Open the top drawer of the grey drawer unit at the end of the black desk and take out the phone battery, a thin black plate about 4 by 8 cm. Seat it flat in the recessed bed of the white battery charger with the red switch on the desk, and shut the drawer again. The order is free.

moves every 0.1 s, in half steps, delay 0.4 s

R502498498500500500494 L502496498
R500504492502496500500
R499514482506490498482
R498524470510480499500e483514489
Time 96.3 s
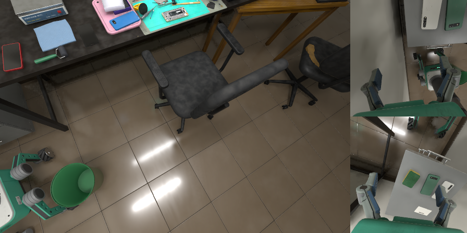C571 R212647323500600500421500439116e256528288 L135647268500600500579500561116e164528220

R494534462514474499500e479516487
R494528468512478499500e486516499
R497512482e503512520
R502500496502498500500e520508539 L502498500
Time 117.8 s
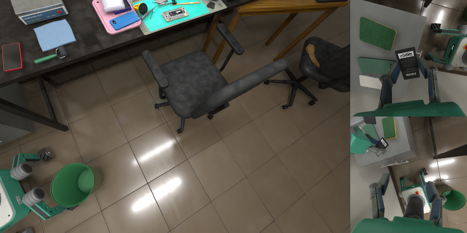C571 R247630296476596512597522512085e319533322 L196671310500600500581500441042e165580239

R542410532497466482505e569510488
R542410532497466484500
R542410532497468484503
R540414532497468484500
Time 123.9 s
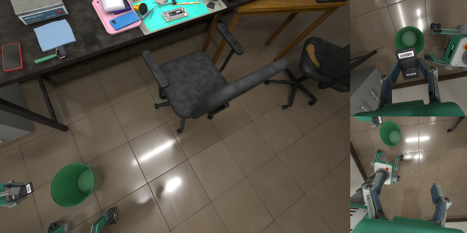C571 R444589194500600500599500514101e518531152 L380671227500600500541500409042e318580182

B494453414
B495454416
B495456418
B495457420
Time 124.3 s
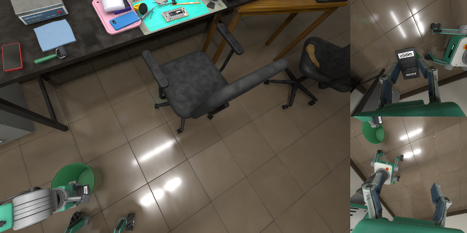C571 R491589171500600500599500485101e547531115 L440671221500600500513500401042e361580195

B495459423
B496461427
B496463431
B497465436
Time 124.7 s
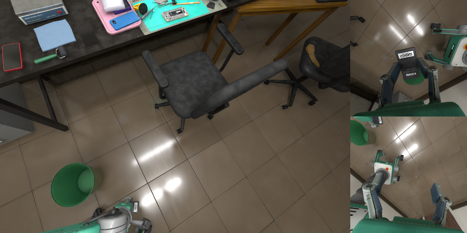C571 R522589146500600500594500465101e566531074 L482671206499600500492500400042e405580196

B497468441
R496496500 B498471446
B498475452
B498478459
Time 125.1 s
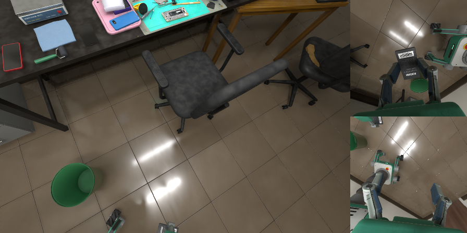C571 R545589117500600500584500446101e574531037 L518671183499600500472500404042e441580190

B498482466
B499485473
B500489480
B500493487
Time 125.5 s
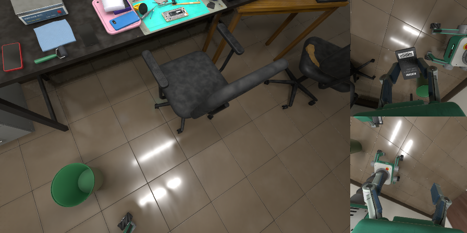C571 R558589093500600501576500435101e575531011 L541671163500600500458500409042e465580181

hold
B502499499
B505499500
B509498500
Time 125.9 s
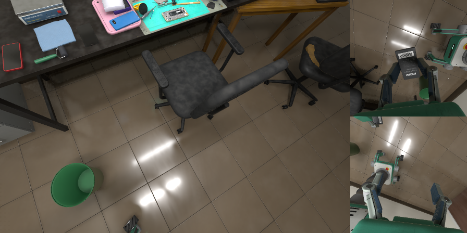C571 R562589082500600500571500430101e574531000 L550671153500600500452500412042e475580176

B513498501
B517497501
B521496500
B525495500
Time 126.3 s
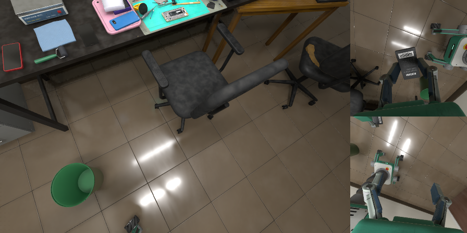C571 R563589084500600500571500430101e575531000 L551670154500600500452500412042e477580177

B528495500
B532495500
B535494500
B539493500
